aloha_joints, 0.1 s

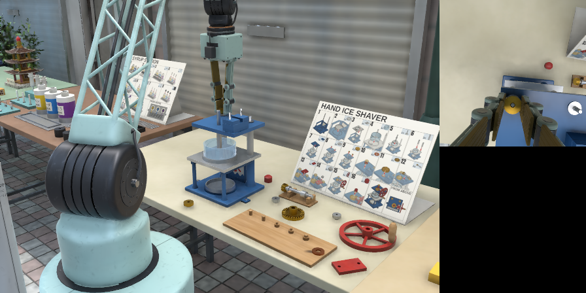R joints 64 32 97 0 51 -152, 365 -699 270, 0 0 -100, -100 4 0, 28. Torso joints 31. Base. Camera -679 415 686, 65 -68 -35, -73 -68 -3
[1.121, 0.555, 1.693, -0.007, 0.894, -2.646, 0.16, 0.031, 0.000, 0.000, 0.000]

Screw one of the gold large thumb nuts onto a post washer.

[1.123, 0.558, 1.693, -0.006, 0.893, -2.281, 0.00, 0.031, 0.000, 0.000, 0.000]
